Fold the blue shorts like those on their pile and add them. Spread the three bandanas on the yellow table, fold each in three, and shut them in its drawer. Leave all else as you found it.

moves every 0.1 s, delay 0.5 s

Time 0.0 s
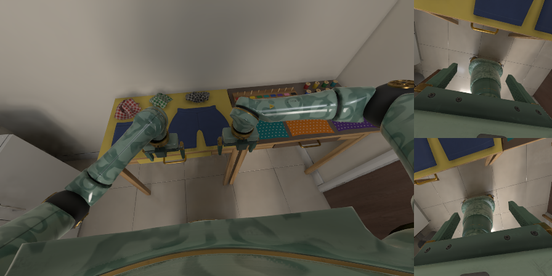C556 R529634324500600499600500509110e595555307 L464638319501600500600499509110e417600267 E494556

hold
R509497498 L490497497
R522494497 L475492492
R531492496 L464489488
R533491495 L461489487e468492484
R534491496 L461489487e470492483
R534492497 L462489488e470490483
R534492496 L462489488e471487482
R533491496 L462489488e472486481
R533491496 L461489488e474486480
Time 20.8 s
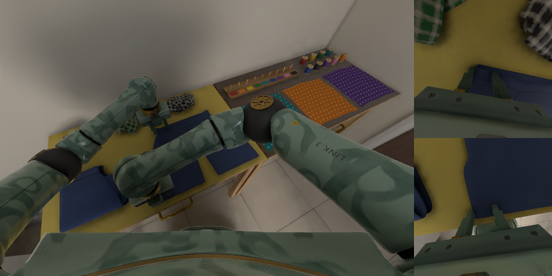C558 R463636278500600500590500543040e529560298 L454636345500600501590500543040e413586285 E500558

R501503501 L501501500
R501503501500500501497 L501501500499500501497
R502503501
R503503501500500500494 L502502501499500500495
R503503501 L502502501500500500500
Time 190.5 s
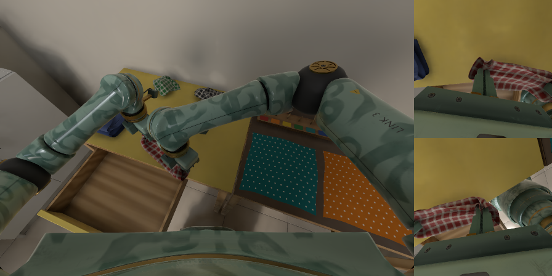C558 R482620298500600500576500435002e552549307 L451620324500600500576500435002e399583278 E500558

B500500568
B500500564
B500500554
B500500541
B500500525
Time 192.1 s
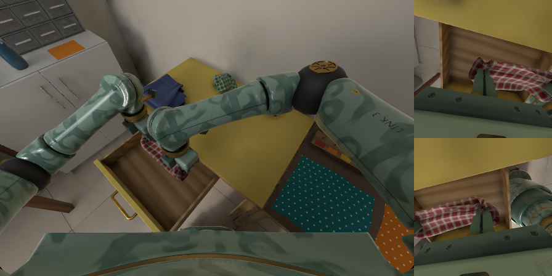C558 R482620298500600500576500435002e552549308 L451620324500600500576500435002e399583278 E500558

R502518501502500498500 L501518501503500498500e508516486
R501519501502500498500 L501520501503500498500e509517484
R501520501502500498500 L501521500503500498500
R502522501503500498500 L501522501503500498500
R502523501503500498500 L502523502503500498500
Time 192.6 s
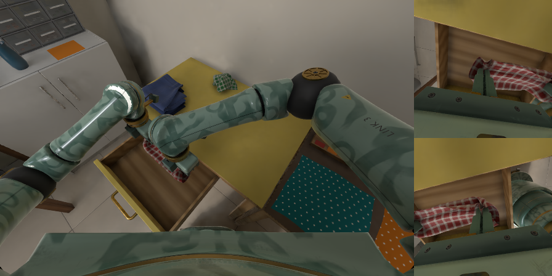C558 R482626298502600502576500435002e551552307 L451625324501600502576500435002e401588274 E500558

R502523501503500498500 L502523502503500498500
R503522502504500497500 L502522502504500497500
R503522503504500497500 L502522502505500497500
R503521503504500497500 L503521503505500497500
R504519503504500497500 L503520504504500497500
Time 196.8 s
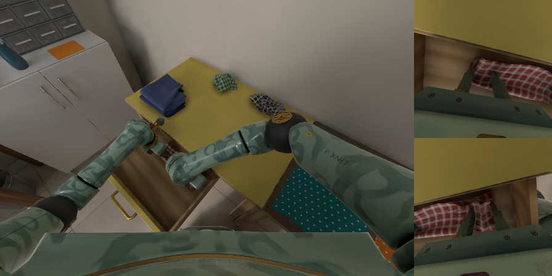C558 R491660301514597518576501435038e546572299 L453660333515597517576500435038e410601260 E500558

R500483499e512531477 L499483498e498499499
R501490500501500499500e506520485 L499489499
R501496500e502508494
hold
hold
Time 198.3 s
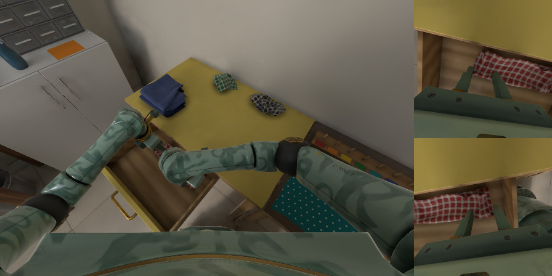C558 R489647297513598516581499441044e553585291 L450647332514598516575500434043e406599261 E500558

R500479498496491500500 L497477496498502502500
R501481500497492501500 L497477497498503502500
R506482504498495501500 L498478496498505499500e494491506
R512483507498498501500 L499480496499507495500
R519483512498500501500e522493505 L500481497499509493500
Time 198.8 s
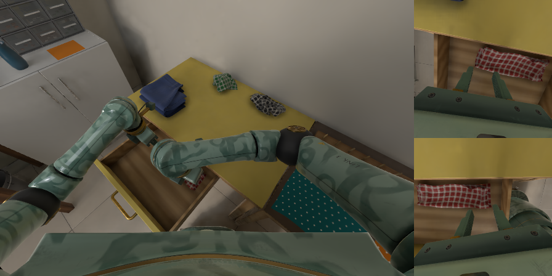C558 R486636296511598514588497453044e553579295 L449636330512598514573501432043e401595264 E500558

R526485517498500501500 L500481497499510492500
R533486523498500501500 L499482497499510492500
R537486526498500501500 L499482497500510491500
R538489527497501502500e539495497 L499483497500511491500
R538492527e536499494 L500485497499511491500
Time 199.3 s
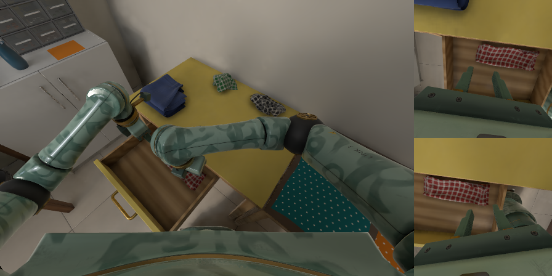C558 R488625296508599510594496465044e556573299 L447624328512599510568500427043e397590268 E500558

R536496527499502500500e531499493 L500486498499511491500
R534498528500505500497 L499487498500511491500
R534499529501507500500 L500488498501510490500
R537500531502508499500 L501489499502508489497
R539500534502509498500 L501489499503507488500
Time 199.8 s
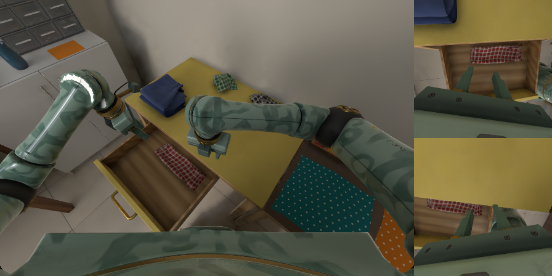C558 R506617309504600506594498465044e575569300 L447614327530595505551489414043e393586267 E500558

R539500536502510499500e517499493 L501490499504507487497e503508493
R540500536502509499500e514500493 L501490499504507488500e505508494
R540500535502509499497e512499494 L501490499504506488500
R539500535502509499500 L501490499504506488500
R537501533502508499500 L501492499503506488496
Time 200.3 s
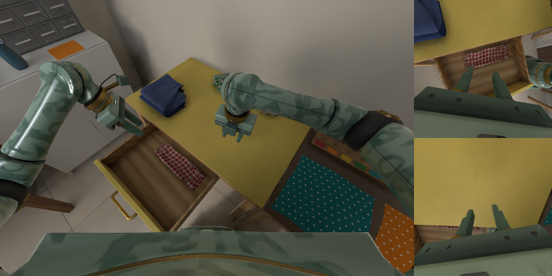C558 R525616324505600505590498457041e590568296 L447607326547588499531482407041e391585267 E500558

R534501532503508498500 L501491499503507489500
R532501530503508498500 L501492499503506489500
R529500527502508499500 L501492499504506489500
R525500524502508499497 L500493499504506490497
R521501521502507499500 L500494499503505490500
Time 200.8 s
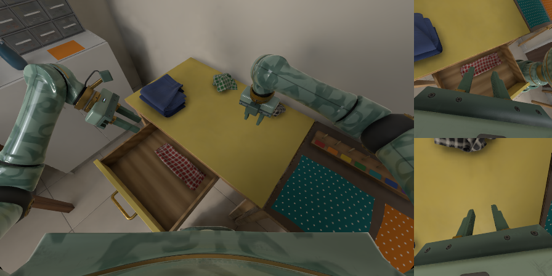C558 R547616344507600507581498442038e597567293 L447602326566575498515484403038e392588263 E500558

R518501517502507499500 L500494499502505490500
R515501514502507499500 L501494499503505491500
R512501511502506499500 L501495499503504492497
R509501508502506499500 L500496499502504492500
R506501506502505499500 L500496500502504492500
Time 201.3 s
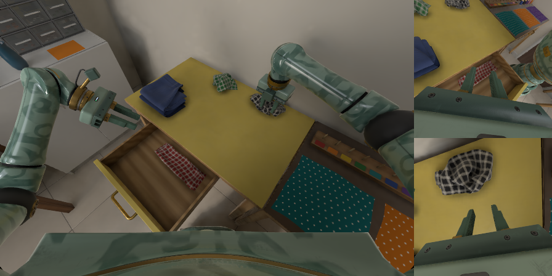C558 R563617359510599508572498430035e597565294 L447597326579561493501488401031e393590263 E500558

R503502503501504500500 L500496500503504493500
R501503501501504500500 L500497499502504494500
R501508500 L500498499502503495500e505503502
R500514500 L500498499502503495497
R500517500 L500498499501502495500
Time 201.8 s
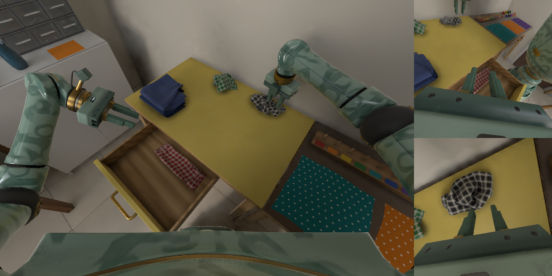C558 R571618366513599509563499423035e595564296 L447595325587548489492493401028e395591263 E500558

R500515499 L500499499501502496500
R500508499
hold
hold
R499503499497495504497
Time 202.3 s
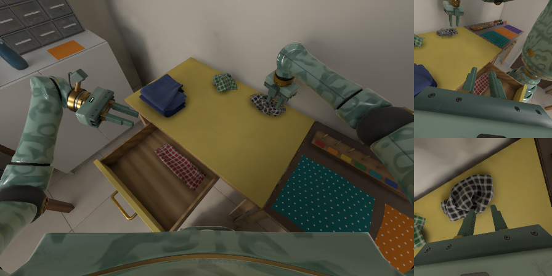C558 R572622367514598510558500419035e594565296 L447593325591537485484499401025e397592264 E500558

R499507498494490508496
R499509497493488509500
R500508496494489509500
R500509497496493506500
R500510499
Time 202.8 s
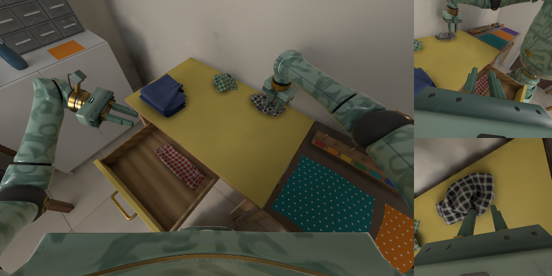C558 R572626367514598510558500419035e593567295 L447593325592534483482500402025e397592264 E500558

R499511500
R500510500
R500508500
R500506499
R500505499
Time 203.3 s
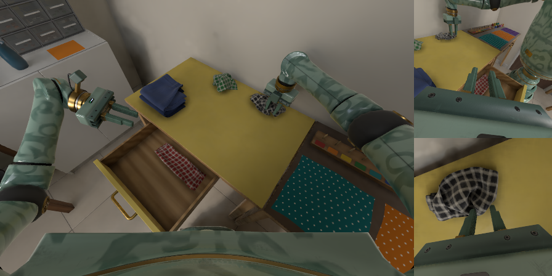C558 R572630366499600501572501430031e591568296 L447593325592534483482500402025e397592264 E500558

R501505500
hold
hold
hold
hold
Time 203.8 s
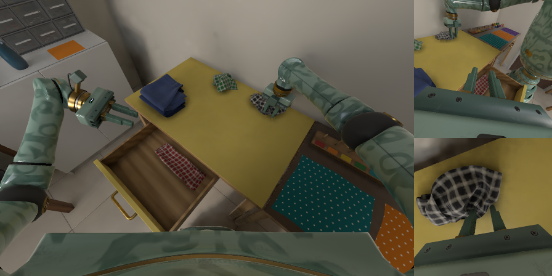C558 R572635366499600501572501430031e589569296 L447593325592534483482500402025e397592264 E500558

R500504499499500499497
R499504500499500499490
R499504501
hold
R499504501
R499504501500500500495
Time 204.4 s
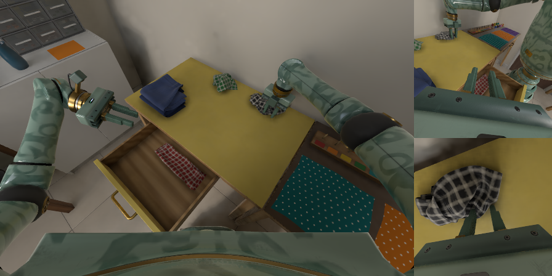C558 R572636367498600501572502430031e589569296 L447593325592534483482500402025e397592265 E500558

R499504501
R499504500499500500497
R499504501
R499504501499500500497
hold
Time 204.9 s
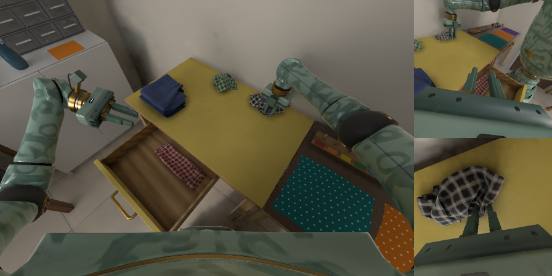C558 R571636368499600501572502430016e587569297 L447593325592534483482500402025e397592265 E500558

R499504500500501499497
R498504501
R498504501500500500500
hold
hold
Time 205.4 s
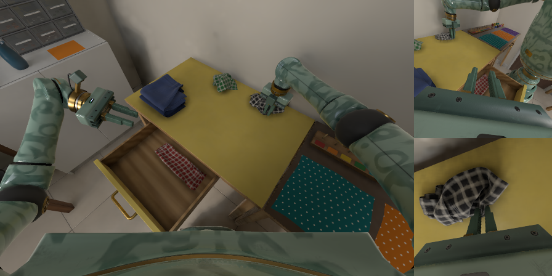C558 R570636368499600501572502431010e585568298 L447593325592534483482500402025e397592265 E500558

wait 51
R499498499
R499492499
R499485500501499500495
R499479500
R499477499501499501500
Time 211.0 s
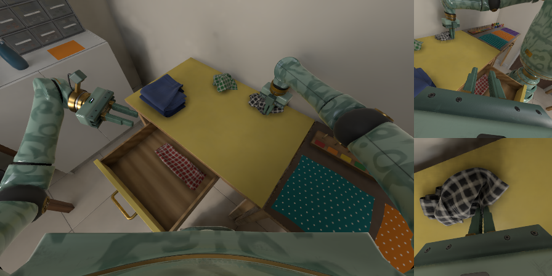C558 R570636369499600501572501430005e585568298 L447593325592534483482500402025e397592265 E500558

R499476499501499501500
R499473499501499500500
R498471499502499500500
R498470498502498501500
R497469498503496502500
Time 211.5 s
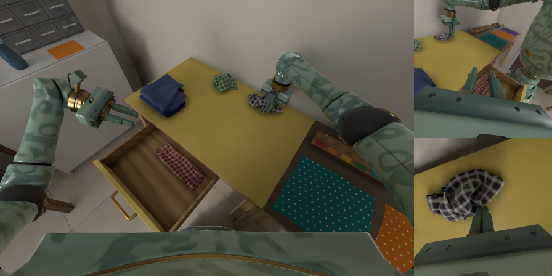C558 R569630368500600502572502431002e587567298 L447593325592534483482500402025e397592264 E500558

R497467498505493504500
R495467497506491505500
R494467495507489506500
R493466494508488506500
R493465494508488506500
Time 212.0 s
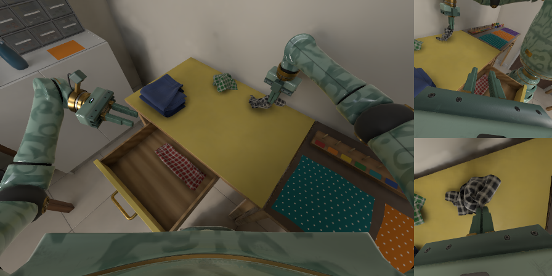C558 R569616368498600505574505433002e593563297 L447593325592534483482500402025e397592264 E500558

R492465493508489506500
R491465492508489507500
R490465491508488507500
R490465491508488507500
R489465491507489508500
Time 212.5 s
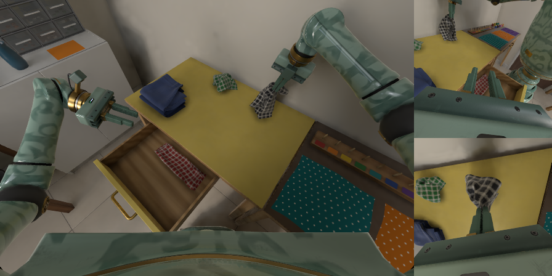C558 R566598366488598516583519448002e602559293 L447593325592534483482500402025e397592264 E500558

R487466491504489510500
R486467491501490512500
R485467491500491512500
R484468491500492512500
R482469491500492511500
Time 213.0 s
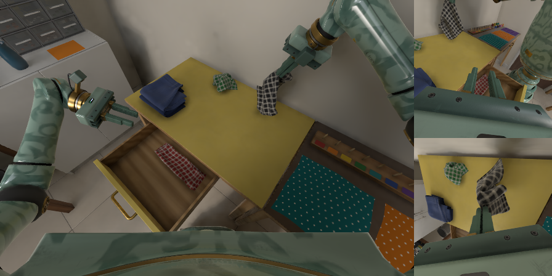C558 R561579362472592527589535471002e609556289 L447593325592534483482500402025e397592264 E500558

R482471492500492511500
R482473493500492510500
R483474493500493509500
R484476493500494509500
R485478493500494508500e492499506
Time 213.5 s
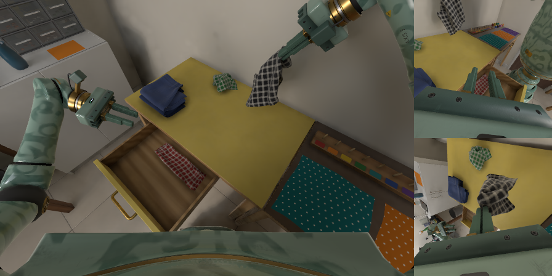C558 R553561358450583524583554488002e611552289 L447593325592534483482500402025e397592264 E500558

R486481494500495507500
R487484495500496506500
R490486496500496506500
R492488496500496505500
R495493498
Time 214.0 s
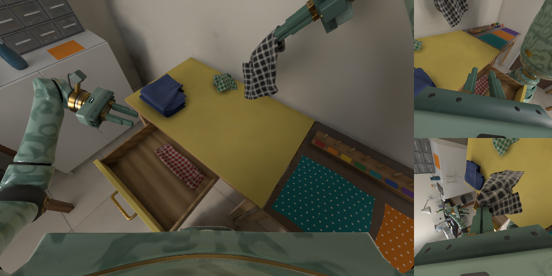C558 R544547354433573516573568498002e608548292 L447593325592534483482500402025e397592264 E500558

R498497499
hold
hold
hold
hold
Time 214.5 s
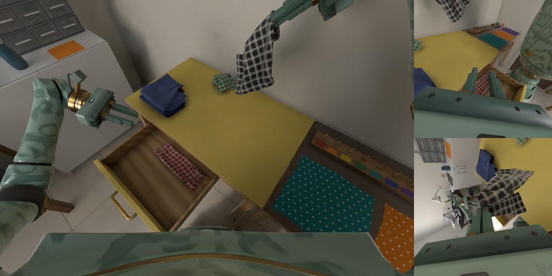C558 R538539352424565510565576504002e605547295 L447593325592534483482500402025e397592264 E500558

hold
hold
hold
hold
hold
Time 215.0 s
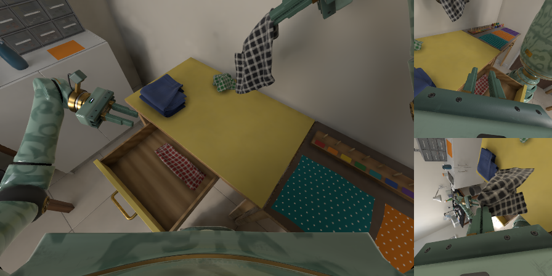C558 R537538352424564509565576504002e605547295 L447593325592534483482500402025e397592264 E500558

hold
hold
hold
hold
R495500496 L500499500500500500509
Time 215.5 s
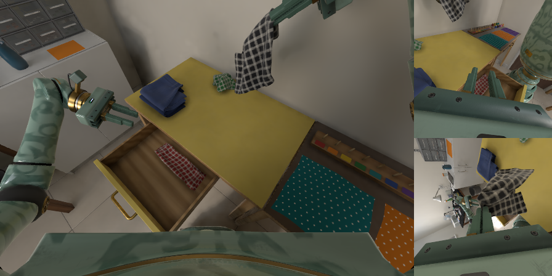C558 R537538352424565509565576504002e605547295 L447593325592534483482500402025e397592264 E500558

R490501493 L500499500500500500517
R485501490499500501500
R482502488 L500500499500500500508
R479503486498500500500
R476503484498499500500 L500499499500500500508
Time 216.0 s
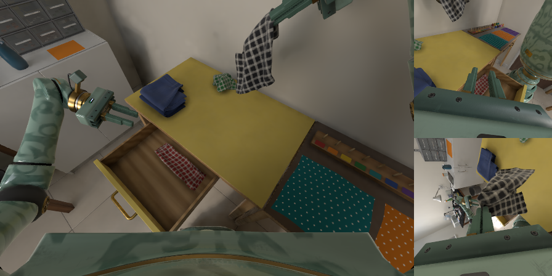C558 R537538352424565509565576504002e605547295 L447593325592534483482500402025e397592264 E500558

R473503483498499500500
R472503482498500501500 L500500500500500500508
R472503482498500501500e489507505
R472503482498499501500e488507505 L501499499500500500508
R473503483498499500500e488504505 L500499499
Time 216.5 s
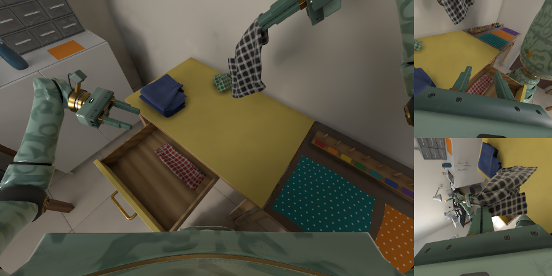C558 R529540347424564509565576502002e604549295 L447593325592534483482500402050e397592264 E500558

R475503484498500500500e489503505 L500500499500500500508
R478502486
R481502487499500501500 L500499500500500500508
R485501489499500501500 L500499500
R488501491
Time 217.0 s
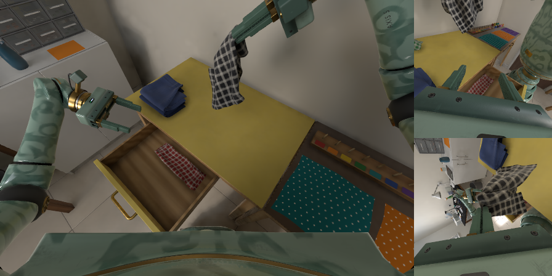C558 R514542338424564505564577500002e599551298 L447593325592534483482500402074e397592264 E500558

R493501496499500500500
hold
hold
R501499499
hold
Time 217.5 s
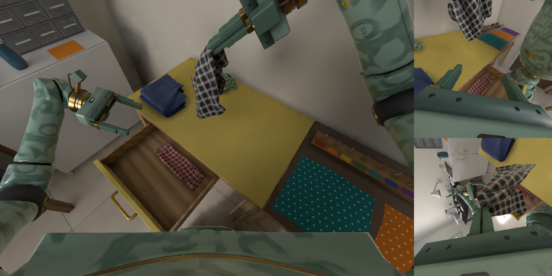C558 R503543331423564504564577498002e594553300 L447593325592534483482500402090e397592264 E500558

B500500497
B500500487
B500500472
B500500457
B500500445
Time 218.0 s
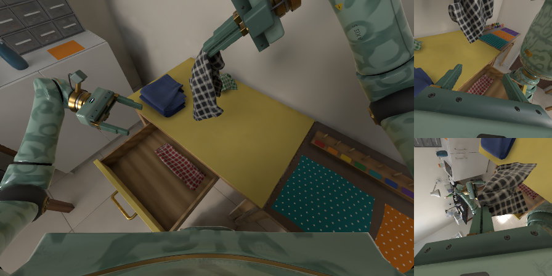C558 R501544330423564503564577497002e593553300 L447594325592534483482500402090e397592264 E500558

B500500436
B500500429
B500500426
B500500427
B500500430
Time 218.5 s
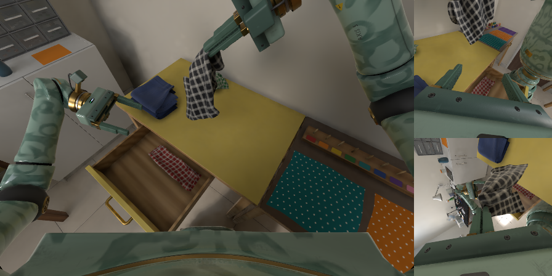C558 R501543330423564503564577497002e593553300 L447594325592534483482500402090e397592264 E500558

B500500437
B500500447
B500500459
B500500473
B500500488
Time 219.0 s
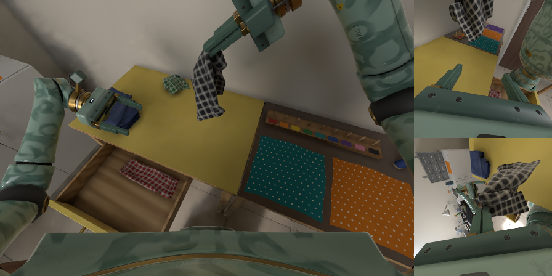C558 R501543330423564503564577497002e593553300 L447594325592534483482500402090e397592264 E500558

hold
hold
B500500500
hold
hold
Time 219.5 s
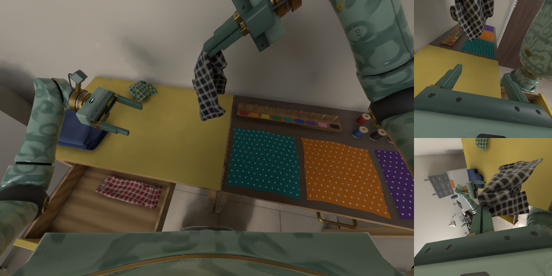C558 R501543330423564503564577497002e593553300 L447594325592534483482500402090e397592264 E500558

hold
hold
hold
hold
hold
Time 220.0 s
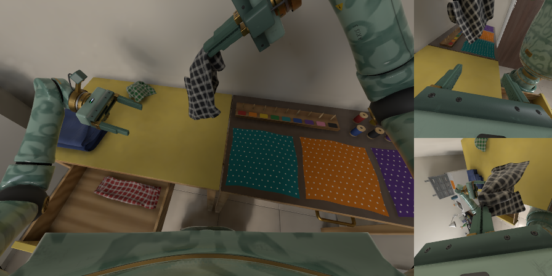C558 R501543330423564503564577497002e593553300 L447594325592534483482500402090e397592264 E500558

hold
hold
hold
hold
hold
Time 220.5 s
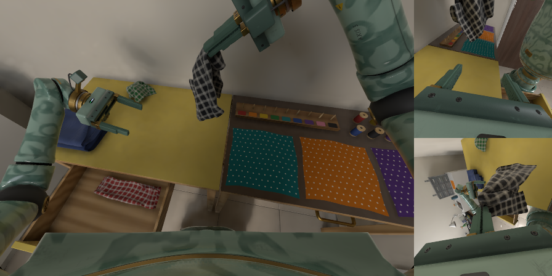C558 R501543330423564503564577497002e593553300 L447594325592534483482500402090e397592264 E500558

hold
hold
hold
hold
hold
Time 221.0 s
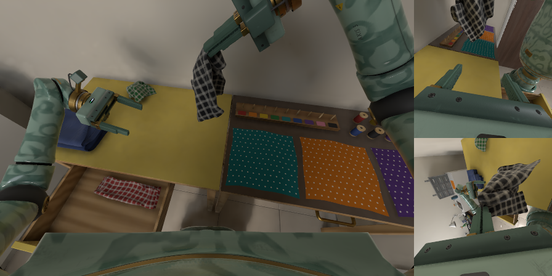C558 R501543330423564503564577497002e593553300 L447594325592534483482500402090e397592264 E500558

hold
hold
hold
hold
hold
